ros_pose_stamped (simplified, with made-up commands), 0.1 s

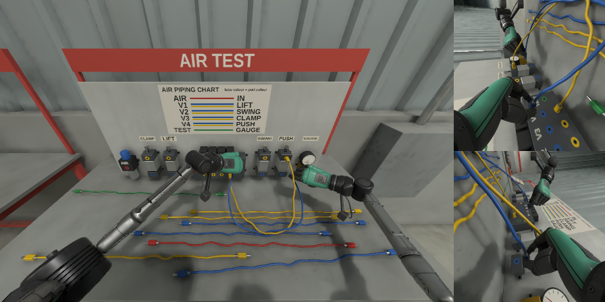R 604 -290 940, 76 30 -57, -1 89 46, 1, tips 14 36 124, 16 59 125, 7 46 62, -10 42 57, -22 41 51. L 604 -24 992, 76 -1 -65, 0 100 -1, 2, tips 15 -35 124, 16 -60 125, 7 -45 63, -10 -43 56, -22 -42 51. Base. Head 0 30. Camera 116 0 1394, 84 0 -54, 0 -100 0
right_pose: {position: {x: 0.6041, y: -0.2900, z: 0.9396}, orientation: {x: 0.094, y: 0.881, z: 0.216, w: 0.411}}
right_gripper: {position: 0.0014}
right_thumb: {thumb_x: 0.0140, thumb_y: 0.0357, thumb_z: 0.1241}
right_index: {index_x: 0.0157, index_y: 0.0586, index_z: 0.1254}
right_middle: {middle_x: 0.0067, middle_y: 0.0455, middle_z: 0.0623}
right_ring: {ring_x: -0.0098, ring_y: 0.0422, ring_z: 0.0566}
right_little: {little_x: -0.0217, little_y: 0.0410, little_z: 0.0510}
left_pose: {position: {x: 0.6043, y: -0.0242, z: 0.9924}, orientation: {x: 0.001, y: 0.907, z: -0.004, w: 0.420}}
left_gripper: {position: 0.0021}
left_thumb: {thumb_x: 0.0150, thumb_y: -0.0355, thumb_z: 0.1242}
left_index: {index_x: 0.0157, index_y: -0.0601, index_z: 0.1251}
left_middle: {middle_x: 0.0068, middle_y: -0.0451, middle_z: 0.0625}
left_ring: {ring_x: -0.0100, ring_y: -0.0426, ring_z: 0.0558}
left_little: {little_x: -0.0218, little_y: -0.0418, little_z: 0.0507}
base: {forward: 0.0000, left: 0.0000, turn_left: 0.000}
head: {pan: -0.002, tilt: 0.520}

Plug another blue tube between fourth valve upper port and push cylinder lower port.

right_pose: {position: {x: 0.6052, y: -0.2872, z: 0.9351}, orientation: {x: 0.097, y: 0.882, z: 0.214, w: 0.409}}
right_gripper: {position: 0.0001}
right_thumb: {thumb_x: 0.0170, thumb_y: 0.0562, thumb_z: 0.1163}
right_index: {index_x: 0.0189, index_y: 0.0387, index_z: 0.1173}
right_middle: {middle_x: 0.0067, middle_y: 0.0455, middle_z: 0.0622}
right_ring: {ring_x: -0.0099, ring_y: 0.0416, ring_z: 0.0570}
right_little: {little_x: -0.0210, little_y: 0.0403, little_z: 0.0516}
left_pose: {position: {x: 0.6058, y: -0.0233, z: 0.9883}, orientation: {x: 0.001, y: 0.911, z: -0.004, w: 0.412}}
left_gripper: {position: 0.0000}
left_thumb: {thumb_x: 0.0161, thumb_y: -0.0434, thumb_z: 0.1220}
left_index: {index_x: 0.0167, index_y: -0.0527, index_z: 0.1230}
left_middle: {middle_x: 0.0068, middle_y: -0.0449, middle_z: 0.0632}
left_ring: {ring_x: -0.0101, ring_y: -0.0428, ring_z: 0.0556}
left_little: {little_x: -0.0213, little_y: -0.0415, little_z: 0.0509}
base: {forward: 0.0000, left: 0.0001, turn_left: 0.000}
head: {pan: 0.001, tilt: 0.518}
